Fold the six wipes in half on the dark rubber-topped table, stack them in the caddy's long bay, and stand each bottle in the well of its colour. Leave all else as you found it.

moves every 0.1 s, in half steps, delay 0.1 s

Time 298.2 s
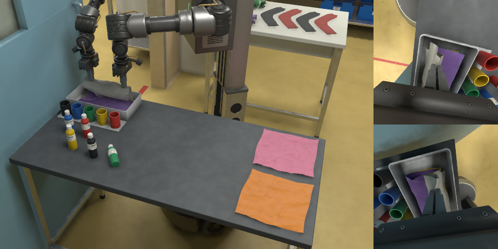C537 R384759679500600500534500594002e404655726 L426759664500600500467500406002e438659612

R492526478 L493526476
R492526478 L493526476
R492526478 L492526478e502510492
R492526478 L492526478
R493526476 L494526478
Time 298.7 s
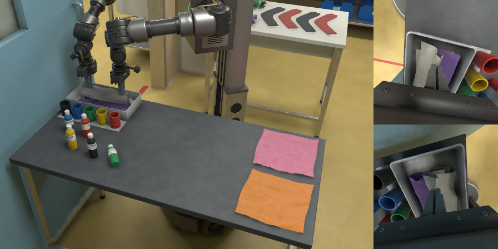C537 R382765674500600500534500594002e405660720 L424765659500600500467500406002e438662610

R492528478 L494528478
R492526478 L494528478
R492528478 L492526478
R492526478 L493526476
R493524476 L493524476
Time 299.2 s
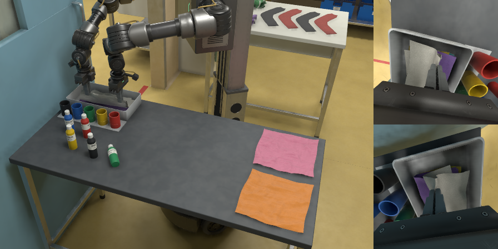C537 R380772668500600500534500594002e409667712 L423772653500600500467500406002e439666607

R491522476 L491522476
R491520476 L491520476e508524481
R492518478e533540458 L492518478e508526479
R494516480500498500500e535538458 L494514480e507520483
R495512485 L497510485
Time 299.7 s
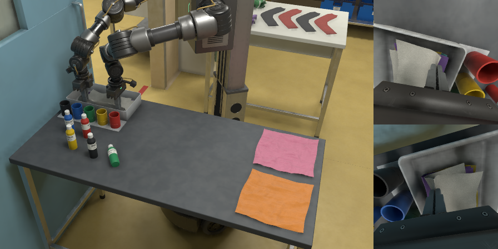C537 R378777662500600500534500594002e416675702 L420777647500600500467500406002e441671603

R496508489 L496508487
R496504491 L498506491
hold
hold
R500500500 L500500500
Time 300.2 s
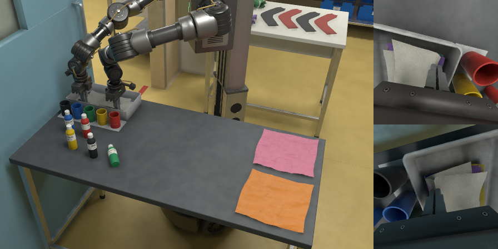C537 R377779660500600500533500594002e422681696 L420779645500600500467500406002e442673601

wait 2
R502496502 L502494502
R503490507 L503488505
R504482511 L502482509
R504476513 L504478513
R505470517 L507470518
R508466520 L508466520
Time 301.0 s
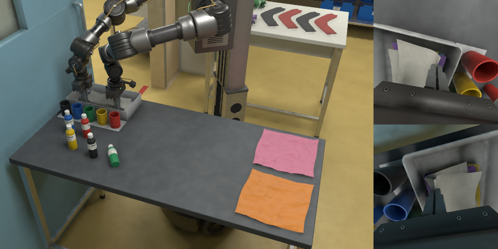C537 R378776661500600500533500594002e417676701 L420776646500600500467500406002e441671601

R508462522 L508464520
R508462522 L508464522
R509464524 L509464524
R509466524 L509466524
R509466526 L509466524
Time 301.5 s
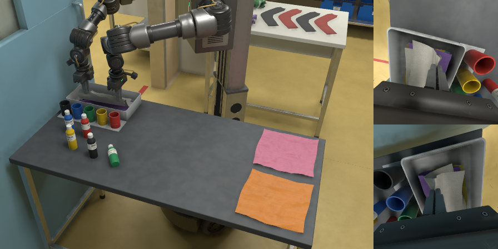C537 R380766667500600500533500594002e408665714 L422766652500600500467500406002e440665603

R509466526 L509466526e492474521
R509468526 L509468526
R509468526 L509468526
R509466526 L511468527
R511468525 L511468527
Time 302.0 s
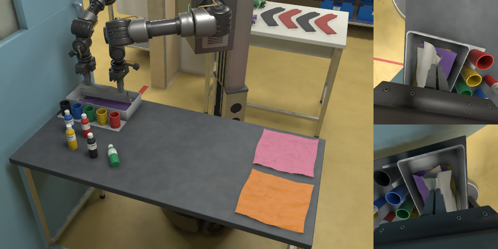C537 R382759673500600500533500594002e405660722 L424759658500600500467500406002e439660607

R511468525 L509468524
R509468526 L509468524
R509470528 L509468526
R511470529 L510470531
R512474533 L512474533
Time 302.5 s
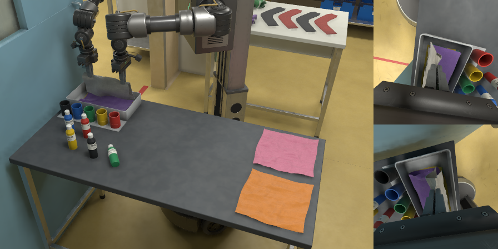C537 R384751680500600500533500594002e403654731 L427751664500600500467500406002e438655611

R513478537 L515478538
R514488542502502500500 L515488540500502500500
R515496540 L515496540
R511510529500500500500 L510510531
R507518518 L507518518
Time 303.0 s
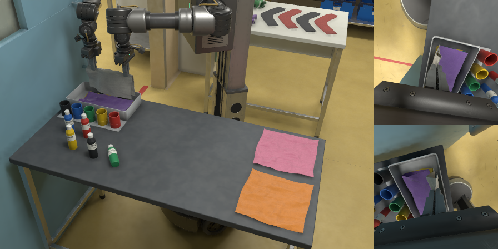C537 R388747690500600500534500594002e401650743 L430747674500600500466500406002e437654620

R504520509 L503520507
R502516502 L502516502e498504512
R500510500 L502510500e498500508
hold
hold
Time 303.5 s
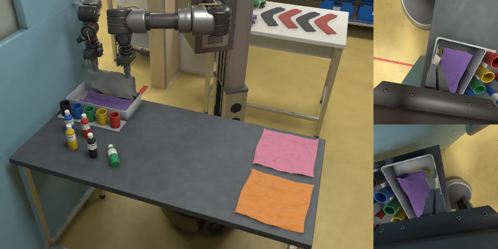C537 R388751691500600500534500594002e401653743 L431750676500600500466500406002e437656622

hold
hold
hold
hold
hold
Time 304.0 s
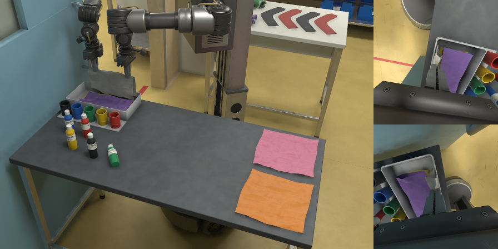C537 R388751691500600500533500594002e401653743 L431751676500600500466500406002e437656622

hold
hold
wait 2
R500502498 L500502498
R499506494 L499506496
R498512491 L498512491
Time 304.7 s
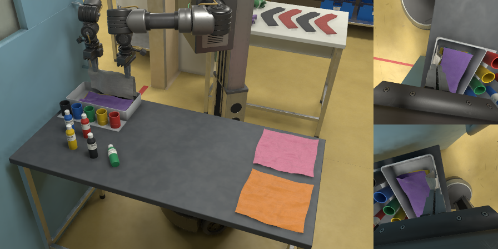C537 R388751691500600500534500594002e401653743 L431751676500600500466500406002e437656622

R496516487 L496516487
R495520485 L493520482
R494522480 L492524480
R492524478 L492526478
R493526476 L494524476
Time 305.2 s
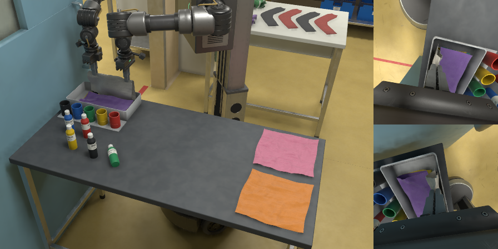C537 R387755688500600500533500594002e402656739 L429755673500600500466500406002e437659619

R493524476 L493524476
R493524476 L493524476
R493524476 L493524476
R493524476 L492522478
R491522476 L492522478
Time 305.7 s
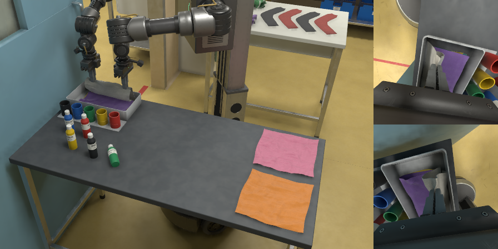C537 R385762682500600500533500594002e403662730 L427762666500600500466500406002e438663614

R492522478 L493524476
R493522476 L493524476
R493522476 L493524476
R493524476 L493522476
R491524476 L491522476
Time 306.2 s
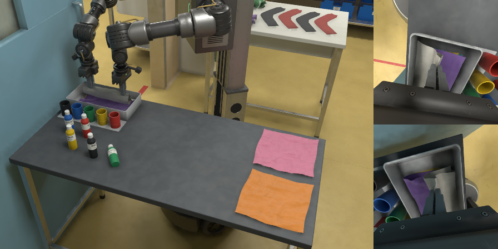C537 R383767676500600500534500594002e405666724 L425767661500600500466500406002e439667611

R491522476 L491522476
R493522476 L493524476
R493522476 L493522476e502506492
R491520474 L491522474498498500500e504506489
R491520474 L491520474e504508489
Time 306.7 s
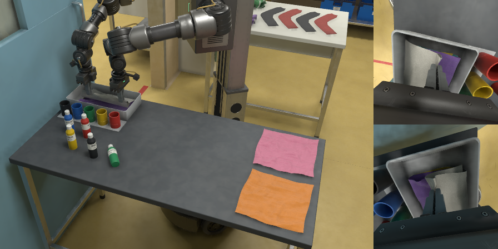C537 R381773670500600500533500594002e410672713 L423773655500600500466500406002e440670607

R489518473 L491518472
R489516471 L491516472
R489514471 L491514472
R491512474 L491510474
R492508478 L492506478
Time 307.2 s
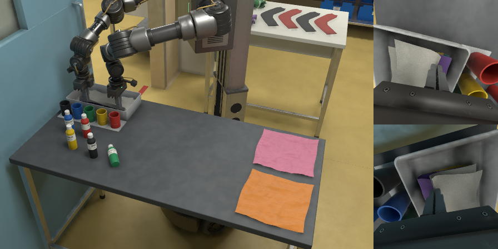C537 R379777663500600500534500594002e416677703 L421777648500600500467500406002e441672604

R493504484 L495504485
R496502489 L496504489
R497502493
L498500498
hold
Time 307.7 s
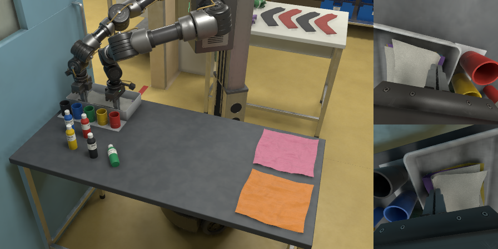C537 R377778660500600500533500594002e423682694 L420778645500600500467500406002e442672601

hold
R502500500500500500514 L500500500500500500514
hold
hold
hold
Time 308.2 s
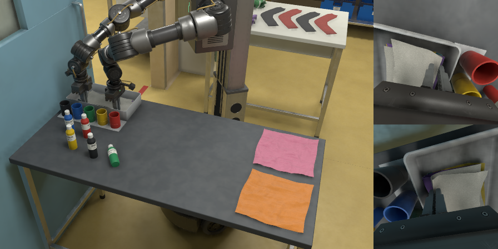C537 R377779659500600500534500594016e423682694 L419778644500600500467500406016e442672601

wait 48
R500498500
R500490500 L502490500
R500478502 L502478500
R500462502 L500462500
R500448500500500500530 L500450500500500500530
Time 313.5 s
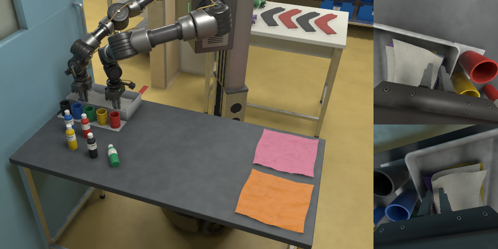C537 R377777659500600500533500594016e422680696 L419777645500600500467500406016e441671601

R500442498 L500442500e496454487
R502440500 L500440500e496452491
R505442507 L503442505e497454493
R508446512 L508446512e499460496
R515450519 L515450519e497464504
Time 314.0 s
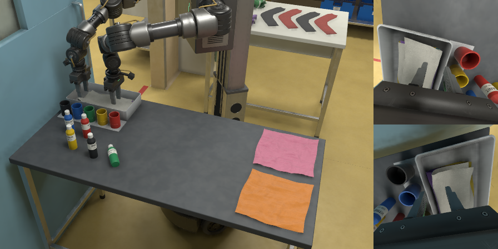C537 R378763660500600500533500594046e414668703 L420763645500600500467500406046e441661598

R520450524 L520452524
R524452531 L525454529500502500500
R526454534 L526454534
R523462529 L522462531
R520472524 L517470526
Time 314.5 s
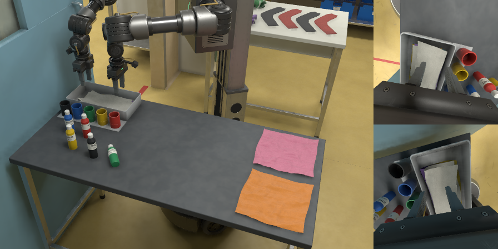C537 R382751666499600500533500594046e406657717 L424751651500600500466500406046e440653600

R511484514 L511484514
R505494505 L505494505
hold
hold
hold
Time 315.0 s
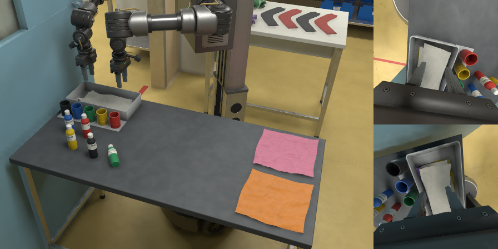C537 R385747669500600500533500594046e405655722 L427747654500600500466500406046e439651602

R504500501500504500500 L501498494500504500500
R508498502500508500500 L503498486500508500500
R512498500500514500500e498490502 L503498476500514500500
R517498497500520500500e500490502 L504498470502520500500
R523496496500526500500 L503496462502526500500
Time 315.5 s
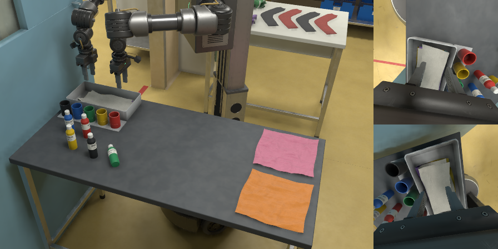C537 R386747669500600500538500592046e405654722 L427747652500600500462500408046e440650600

R527494497500532500500 L505496456500532500500e511482464
R529494498500534500500e497496504 L503496454500534500500
R531496496500534500500e498488498 L501496455500534500500
R533498496500532498500 L499496455500532500500
R536498493500532498500 L499496455498532500500
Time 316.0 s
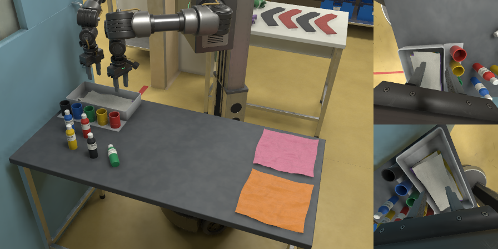C537 R393746669500600500563500578046e404652723 L428746641500600501437500423046e444646589

R536498493500532500500e500496498 L498498457500532500500
R534498493500534500500e499488494 L496498458500534500500
R536498491500534500500e500492492 L496498460500534500500
R539498489500534500500e502498490 L496496460500534500500
R539500487500534500500e503496486 L495500462500532500500
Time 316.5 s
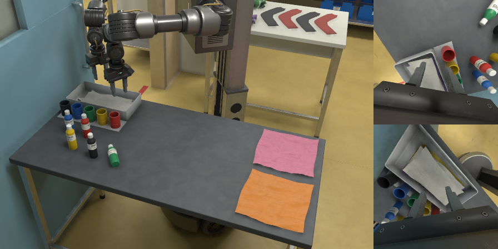C537 R402746666500600500582500557046e405652722 L427745630500600501417500444046e447644581

R537500487500534498500e503492484 L493500464500532500500
R540500485500534498500e503498484 L493502466500534500500
R542502484500532500500e504504482 L493502464500534500500
R540502482500532500500 L492502468500532500500
R540502482500534500500e507500477 L492502470500532500500
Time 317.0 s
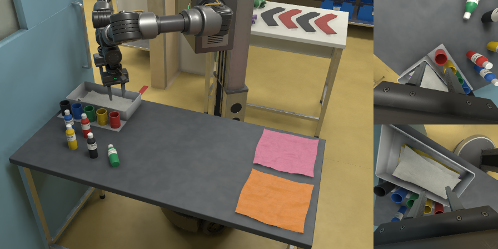C537 R411746663500600500594500534046e406651718 L426746622500600501406501467046e450642577

R543504480500534500500e507496473 L492504470498534500500
R543504480500532500500e510496471 L491502472500534500500
R541504478500532498500 L491502474500532500500
R541502478500532498500 L491504476500532500500
R537502477500530500500 L490504478500530502500
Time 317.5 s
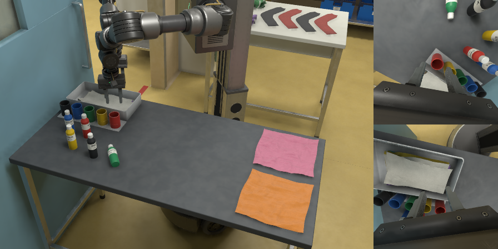C537 R421747658500600500600500506046e408652712 L423746615501600501400501495046e452641574

R531504480500526500500 L493502482500524500500
R524502484500520500500 L496502487500518500500
R516502489500512500500 L497502493500512500500
R509502496500506500500 L498500498500508500500
hold
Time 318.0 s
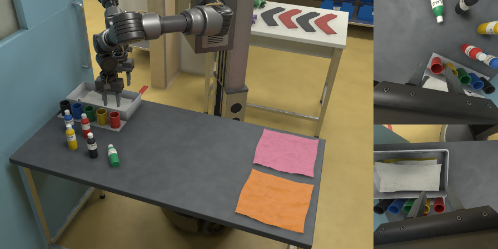C537 R428747654500600500599500486046e411655707 L422747610501600500401501514046e453641572

hold
L500500500
hold
L500500500 B497500500
B487500500
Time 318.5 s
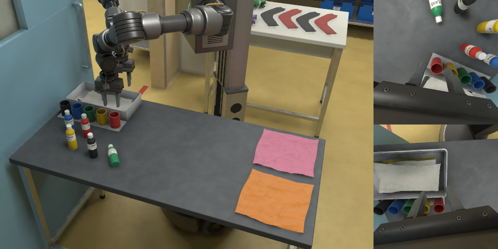C537 R428747654500600500599500485046e411655706 L422747610501600500401501516046e453641572

R502498500 B473500500
B459500500
B449500500
B442500500
B440500500
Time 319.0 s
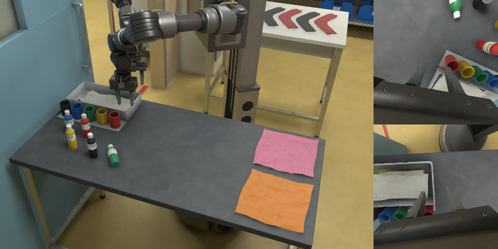C537 R447748659501600500599499485046e426655711 L440748616501600501401501516046e468641577

B440500500
B445500499
L492504498500500500500 B454500499
B466500500
B479500500
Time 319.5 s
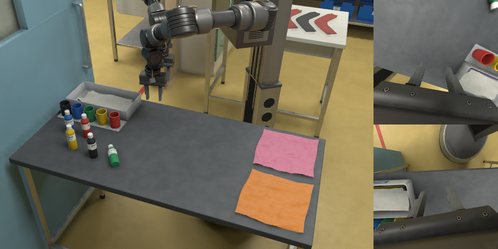C537 R475747667500600500599500485046e455655719 L468747624500600500401500516046e497641585

B492500501
B500500505
B502500512
B501500521
L506498499 B501500529
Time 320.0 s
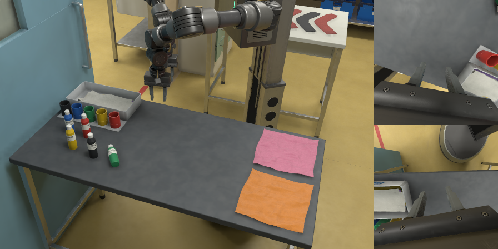C537 R478748665501600500599499488046e460655717 L472748621501600500401501512046e506641584

B502500536
R504498499 B502500543
L498502498 B503500548
L498502498 B503500555
R500500498 B504500561
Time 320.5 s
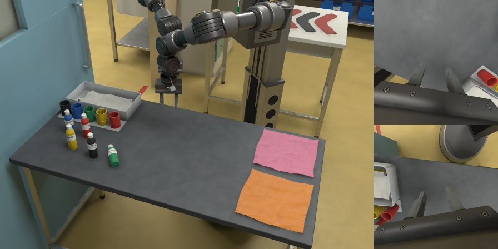C537 R485747648501600500600499504046e458655696 L487747604500600500400500496046e525641573

B504500566
L504498499 B504500571
L502500498500498500500 B504500575
B504500578
R500500500 B504500580
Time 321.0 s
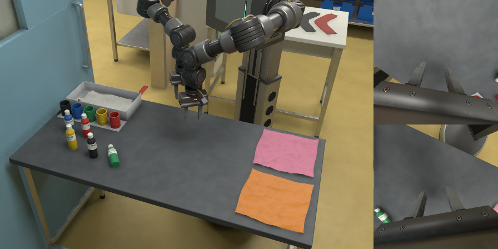C537 R500747626500600500596500528046e461655670 L513747584500600500404500472046e553641563

B505501583
B505501584
B505501585
B504501584
B505501583
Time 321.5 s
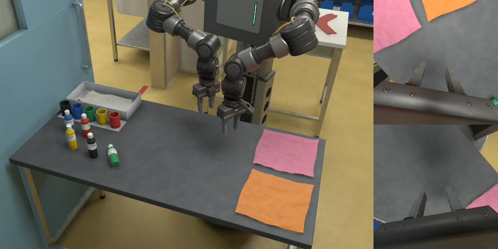C537 R526747604500600500583500556046e475655634 L551747568500600501418500443046e595641561

B505501582
B504501579
B504501576
B504501573
B504501569
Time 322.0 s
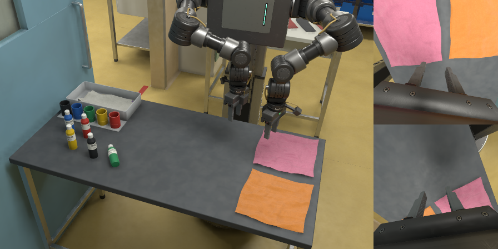C537 R559747591500600500560500580046e504655600 L594747564500600501440500420046e642641574

B503501564
B503501558
B503501553
B502500546
B502500540
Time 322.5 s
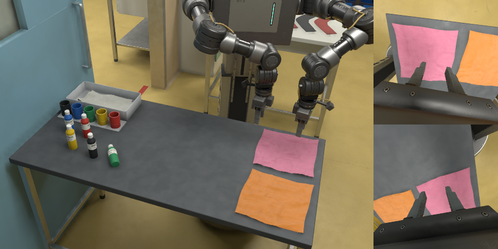C537 R580747588500600500543500590046e523655588 L620747569500600501457500410046e663641586

R498500502 L496498499 B502500532
B501500525
R496500499 L496500499 B500500517
R496500499 L496500501500502500500 B500500510
hold
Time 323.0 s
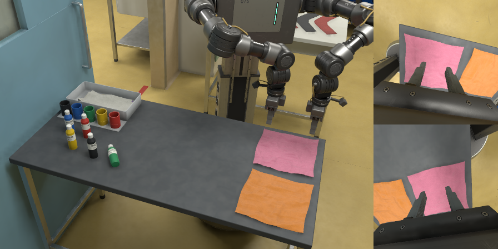C537 R591747589500600500534500594046e535655582 L632747573500600500466500406046e675641596

hold
hold
hold
hold
R500508500 L500508500
R500516500 L500518500
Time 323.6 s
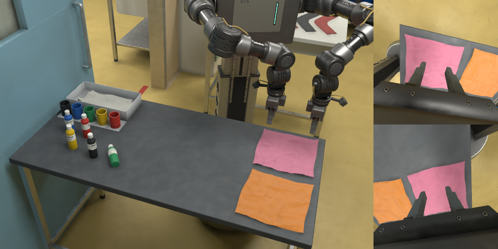C537 R591747589500600500534500594046e536655582 L632747574500600500466500406046e675641597

R500530500 L500530500
R500540500 L502540500
R502548500 L502548500e503542496
R502548500 L502548500e506554499
R502548498 L502548502
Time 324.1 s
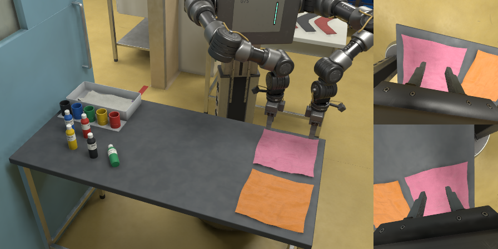C537 R591756589500600501534500594046e537662582 L632756574500600501465501406046e675650596

R500546500 L504548503500498500500
R500546498 L502546500e502542502
R500548500500498500500 L502548500e505552505
R502548500 L502548500498500500500e501550504
R502546500 L502548500
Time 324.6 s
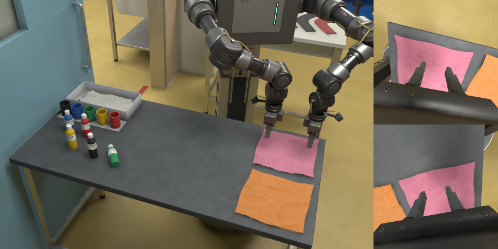C537 R591767588500600501534499594046e538669584 L632767574499600501466501406046e675660596

R502546500498500500500 L500546500
R500546500 L500546500
R500548500 L502548500500498500500
R502544498 L502546500
R502536500 L502536500
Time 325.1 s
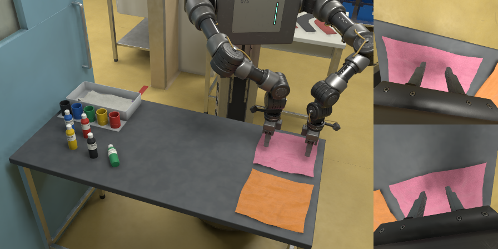C537 R591780588500600500533500594046e540679587 L633780574500600500467500406046e673671597

R502526500 L502524500
L500512500
hold
hold
R500500500
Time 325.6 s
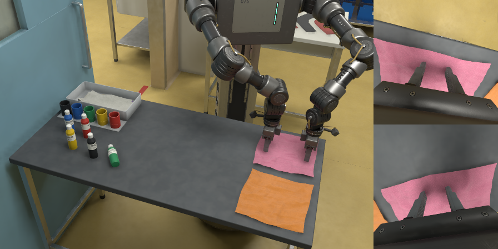C537 R592785588500600500533500594046e541682588 L633785574499600500467500406046e672674597

hold
R500502500 L500502500
R500504500 L500504500
R500506500 L500506502
R500506502 L500506502
R500506502 L500506500
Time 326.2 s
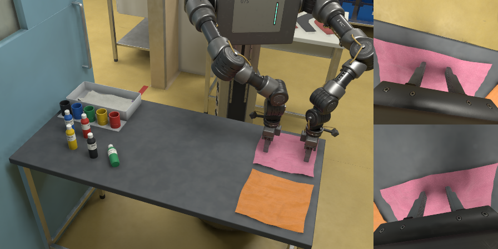C537 R592785588500600500533500594046e541682588 L633786574499600500467500406046e672674597

R500506500 L500506500
R500506500
R500508500
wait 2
R500506500500500500495 L500506500500500500494
hold
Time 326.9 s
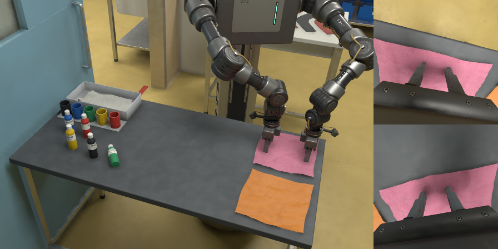C537 R592786588500600500533500594046e541683588 L633786574500600500467500406046e672675597

R500506500500500500495
hold
R498506500500500500495 L500506500500500500496
hold
hold
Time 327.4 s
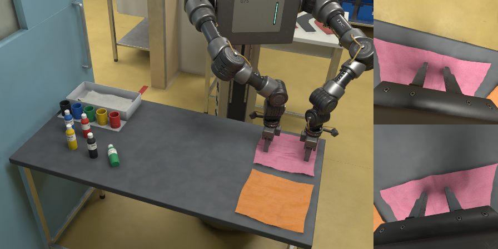C537 R592786588500600500533500594037e541683588 L633786574500600500467500405038e672675597

R498506498
R498506498500500502496 L500506498500500500495
hold
hold
hold
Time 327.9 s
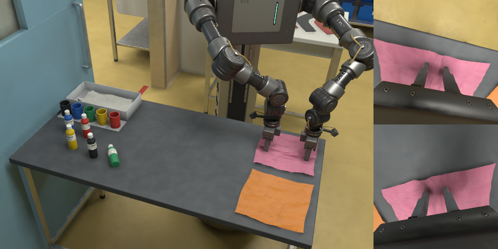C537 R592786588500600500533500594033e542683588 L633786574500600500467500406033e672675597

R498506498500500500495 L500508498500500500496
hold
L500506500
hold
R498508498500500500495 L500506498500500500495
hold
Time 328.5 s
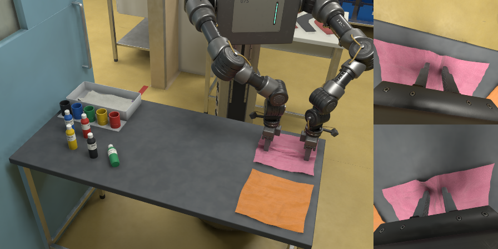C537 R592786589500600500533500594025e541683588 L633786574500600500467500406025e672675597

R498506498
hold
R498506498500500500496 L500508498500500500495
hold
L500506500
